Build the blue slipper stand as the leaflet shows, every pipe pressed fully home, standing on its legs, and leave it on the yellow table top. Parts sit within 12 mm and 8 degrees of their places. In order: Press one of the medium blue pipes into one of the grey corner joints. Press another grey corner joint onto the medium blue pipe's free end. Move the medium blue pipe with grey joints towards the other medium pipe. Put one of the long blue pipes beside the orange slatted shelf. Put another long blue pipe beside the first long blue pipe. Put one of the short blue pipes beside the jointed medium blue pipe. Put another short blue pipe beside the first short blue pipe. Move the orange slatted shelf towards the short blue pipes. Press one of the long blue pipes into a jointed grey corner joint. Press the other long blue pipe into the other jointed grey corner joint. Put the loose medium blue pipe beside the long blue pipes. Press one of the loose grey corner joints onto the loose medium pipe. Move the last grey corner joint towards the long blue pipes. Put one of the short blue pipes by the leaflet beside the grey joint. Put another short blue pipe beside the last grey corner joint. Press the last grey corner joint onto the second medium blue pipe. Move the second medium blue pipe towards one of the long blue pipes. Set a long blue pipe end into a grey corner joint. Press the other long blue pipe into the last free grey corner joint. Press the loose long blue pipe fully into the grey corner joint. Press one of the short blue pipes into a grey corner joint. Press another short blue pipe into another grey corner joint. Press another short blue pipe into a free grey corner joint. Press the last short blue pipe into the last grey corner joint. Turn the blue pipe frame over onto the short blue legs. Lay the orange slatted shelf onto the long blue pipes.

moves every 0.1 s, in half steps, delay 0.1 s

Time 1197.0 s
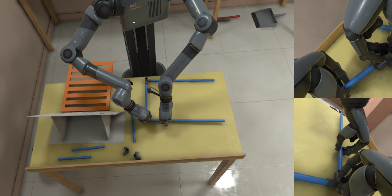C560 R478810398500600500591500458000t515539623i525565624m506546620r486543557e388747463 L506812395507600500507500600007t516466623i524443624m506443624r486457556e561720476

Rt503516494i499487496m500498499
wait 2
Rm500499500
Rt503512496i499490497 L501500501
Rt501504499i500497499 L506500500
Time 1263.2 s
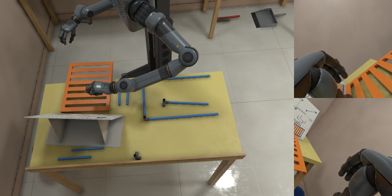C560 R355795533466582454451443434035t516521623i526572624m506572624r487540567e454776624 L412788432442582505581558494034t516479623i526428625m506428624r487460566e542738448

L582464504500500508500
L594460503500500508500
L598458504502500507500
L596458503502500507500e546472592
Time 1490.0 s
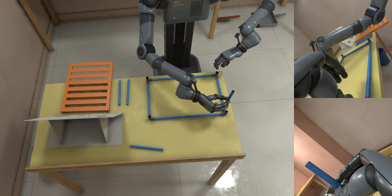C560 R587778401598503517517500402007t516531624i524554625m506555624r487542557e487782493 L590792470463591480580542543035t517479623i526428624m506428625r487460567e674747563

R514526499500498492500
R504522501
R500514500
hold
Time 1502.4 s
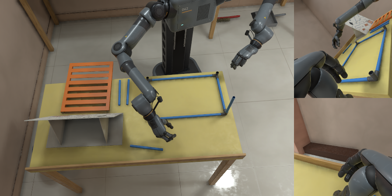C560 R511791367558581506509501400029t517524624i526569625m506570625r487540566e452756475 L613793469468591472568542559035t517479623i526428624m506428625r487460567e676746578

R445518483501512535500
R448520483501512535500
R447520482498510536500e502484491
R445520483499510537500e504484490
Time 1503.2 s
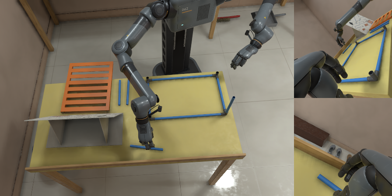C560 R485800360510599500492501400029t517524624i526569625m506570625r487540566e454751471 L613793469468591472568542559035t517479623i526428624m506428625r487460567e676746578

R471512490498506520500
R483506495499504513500
R493504499
hold
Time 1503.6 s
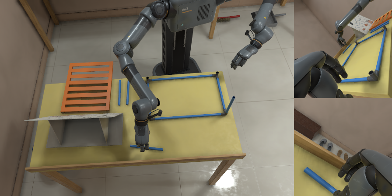C560 R481801358500600500489500401029t517524624i526569625m506570625r487540566e456751469 L613793469468591472568542559035t517479623i526428624m506428625r487460567e676746578

hold
hold
R499506499500502500500
R500514497
R500526497500504500500
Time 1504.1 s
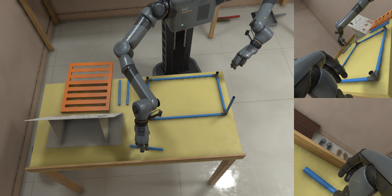C560 R481803358500600500488500401029t517524624i526569625m506570625r487540566e456752469 L613792469468591472568542559035t517479623i526428624m506428625r487460567e676746578

R500534497500506500500
R500538497
R500536497500502500500
R500532500
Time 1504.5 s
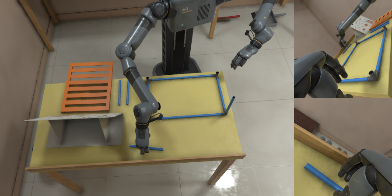C560 R480811357500600500485500401029t517524624i526569625m506570625r487540566e459756469 L613792469468591472568542559035t517479623i526428624m506428625r487460567e676746578

R500526500
R499518501
R500510500
R500512500
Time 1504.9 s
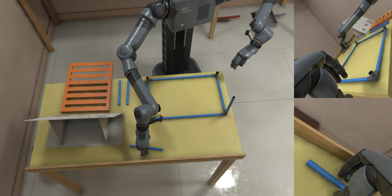C560 R480813357500600500485500401029t517524624i526569625m506570625r487540566e460757468 L613792470468591472568542559035t517479623i526428624m506428625r487460567e676746578

R500512500
hold
Rt500506500i499494500m500495500
hold
Ri499494500m500495500
Rt500507500i499494500m500494500
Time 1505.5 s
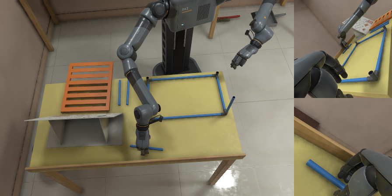C560 R481813357500600500485500401023t517525624i525564625m506565625r487540566e460757468 L613792470468591472568542559035t517479623i526428624m506428625r487460567e676746578

Rt500508499i499494500m500495500
Rt500509499i499493500m500494500
Rt500510499i499493500m500494500
Ri499493499m500494500
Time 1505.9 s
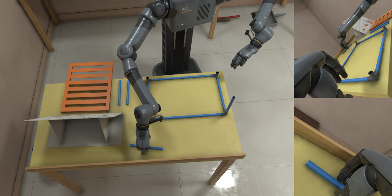C560 R481813357500600500485500401014t516528625i524557625m506559625r487540566e460757468 L613792470468591472568542559035t517479623i526428624m506428625r487460567e676746578

Rt501505499i500497499m500494500
Rt501508498i500495499m500498499
Rt502516495i499493497m500496497r500500498
R497512500t503524493i499489496m500493496r500500497
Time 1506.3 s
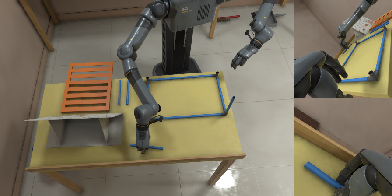C560 R481813357500600500485500401010t516529625i524554626m506555625r487540566e460757468 L613792470468591472568542559035t517479623i526428624m506428625r487460567e676746578

R497512500t503526491i499489495m500492495
Rt503525492m500492496r500500497
Rr500500497
Ri499489496
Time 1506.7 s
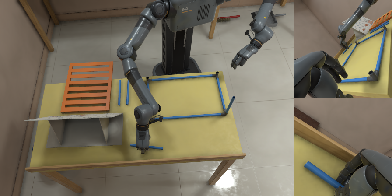C560 R481813357500600500485500401007t516530624i524554625m506554624r487540562e460757469 L613792470468591472568542559035t517479623i526428624m506428625r487460567e676746578

Rr500500497
R497508500
R497500500
R497486500500502500500i499488495r500501498
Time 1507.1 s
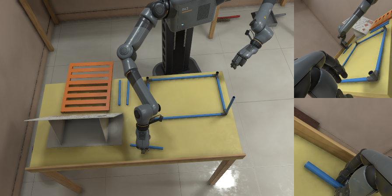C560 R481813357500600500485500401007t516531624i524554625m506554624r487540559e459757469 L613792469468591472568542559035t517479623i526428624m506428625r487460567e676746578

R499464499 L499500499
R502448504498500496500
R505448510497500489500r500501499e475474513
R506460514493502481500 L501500501
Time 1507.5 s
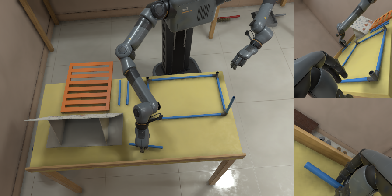C560 R481806358503600499485500401007t516531624i524554625m506555624r487541557e456753470 L613793469468591472568542559035t517479623i526428624m506428625r487460567e676746578

R507470517491504471500
R506478524491504465500
R507480525491504465500
R509482526491504465500
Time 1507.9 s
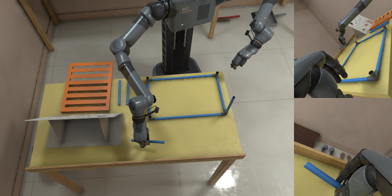C560 R483800362524597493481497402007t516531624i524554625m506555624r487542557e448752478 L613793469468591472568542559035t517479623i526428624m506428625r487460567e676746578

R510484525491504462500
R511486523491504462500
R510486525489504464500
R510486525489504464500
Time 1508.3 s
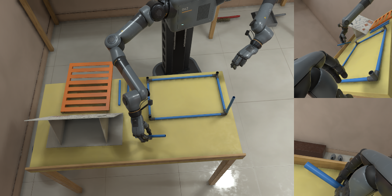C560 R486796367549586485477496403007t516531624i524554625m506555624r487542557e441752486 L613793469468591472568542559035t517479623i526428624m506428625r487460567e676746578

R510486525491504462500e478500537
R510486525491504462500e481500534
R510486525489504464500e482506538
R510488525489506464500e486514536
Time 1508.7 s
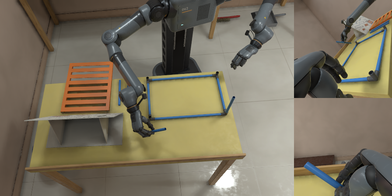C560 R489792372569568477473495404007t516531624i524554625m506555624r487542557e437753494 L613793469468591472568542559035t517479623i526428624m506428625r487460567e676746578

R509488526489506464500e489520536
R510488525489504464500e492522533
R513490525489504464500
R513490525489504464500
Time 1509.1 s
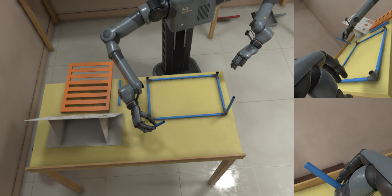C560 R492789377584546470468495405007t516531624i524554625m506555624r487542557e435758502 L613793469468591472568542559035t517479623i526428624m506428625r487460567e676747578

R513488525491504465500
R511488526491504465500
R509486529491506465500
R499482534490510469500
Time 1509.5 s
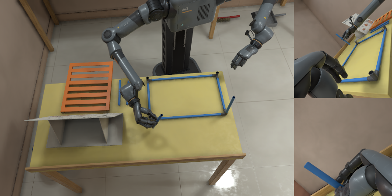C560 R495785383591520464464498407007t516531624i524554625m506555624r487542557e436765509 L613793469468591472568542559035t517479623i526428624m506428625r487460567e676746578

R481478542490516478500
R466478550493520483500
R456482552495522488500
R459490546495522493500 L500500500
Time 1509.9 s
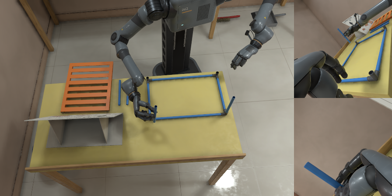C560 R491780392588503453453499412007t516531624i524554625m506555624r487542557e449788527 L613793469468591472568542559035t517479623i526428624m506428625r487460567e676746578

R472506531498516496500 L499500499
R485516516500508497500
R496518504499502499500 L500500500
R501514501
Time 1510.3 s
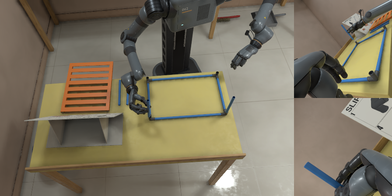C560 R485781397583500444444499417007t516531624i524554625m506555624r487542557e456793534 L613793469468591472568542559035t517479623i526428624m506428625r487460567e676746578

R503508500
hold
hold
hold
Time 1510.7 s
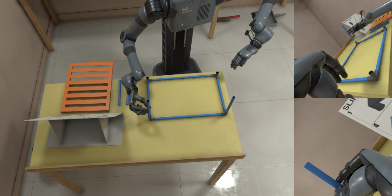C560 R485783397583499444444499417007t516531624i524554625m506555624r487542557e455793534 L613793469468591472568542559035t517479623i526428624m506428625r487460567e676746578

R503502497506500503500
R504506496512500505500
R508508494517500505500
R509512492522500506500
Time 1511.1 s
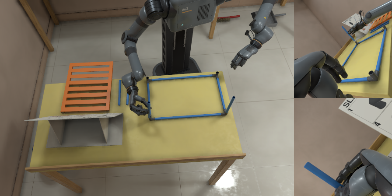C560 R486784396583506444444504417007t516531624i524554625m506555624r487542557e458795533 L613793469468591472568542559035t517479623i526428624m506428625r487460567e676746578

R509510492519500506500
R504508496514500505500
R501506499
R500504500501500501500
